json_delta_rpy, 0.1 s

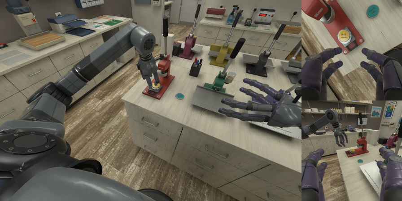R 571 -92 1137, 36 91 -18, 93 -37 1, 151, tips 22 -87 176, 22 87 176, -22 87 176, -22 -87 176. L 640 319 1018, 29 5 -96, -59 -78 -22, 54, tips 22 37 176, 22 -37 176, -22 -36 176, -22 37 176. Camera 121 38 1458, 61 33 -72, 47 -88 0

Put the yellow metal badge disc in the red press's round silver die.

{"left": {"position": {"x": -5.2, "y": -0.2, "z": 1.4}, "rotation": {"roll": 0.1, "pitch": -1.2, "yaw": 0.1}}}
